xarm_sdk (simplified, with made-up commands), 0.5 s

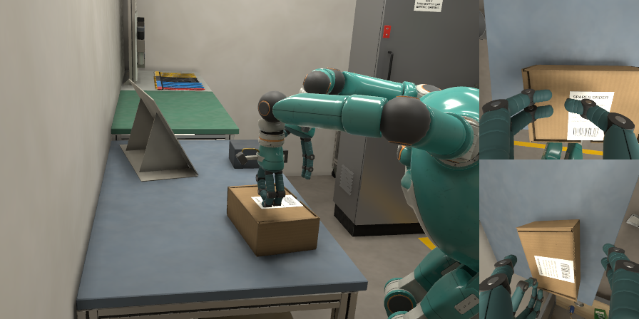R 490 197 150, 26 30 -92, -82 -43 -38, 126, tips 0 -75 146, 12 74 147, -12 74 146. L 504 378 109, 0 1 -100, 49 -87 -1, 15, tips 0 16 130, 12 -18 133, -12 -15 131. Base. Camera 348 1451 566, 20 -93 -31, -97 -22 5
right.set_servo_cartesian([489.7, 196.8, 149.6, -157.5, 7.8, -59.2])
right.set_gripper_position(850)
right.move_thumb(0.0, -74.7, 145.7)
right.move_index(11.5, 74.3, 146.8)
right.move_middle(-11.5, 73.8, 146.5)
left.set_servo_cartesian([503.7, 377.9, 109.0, -179.5, -0.3, 29.1])
left.set_gripper_position(104)
left.move_thumb(0.0, 16.0, 129.9)
left.move_index(11.5, -17.8, 133.3)
left.move_middle(-11.5, -15.1, 130.8)
base.move(0.0, 0.0, 0.0)

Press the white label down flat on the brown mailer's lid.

right.set_servo_cartesian([556.6, 96.3, 181.9, -154.9, -0.8, -59.2])
right.move_thumb(0.0, -74.9, 145.6)
right.move_index(11.5, 73.6, 146.4)
right.move_middle(-11.5, 73.6, 146.4)
left.set_servo_cartesian([519.9, 324.3, 99.7, -179.8, 0.1, 30.9])
left.set_gripper_position(90)
left.move_thumb(0.0, 15.5, 130.1)
left.move_index(11.5, -15.1, 131.2)
left.move_middle(-11.5, -14.1, 130.8)
base.move(0.0, 0.1, 0.0)
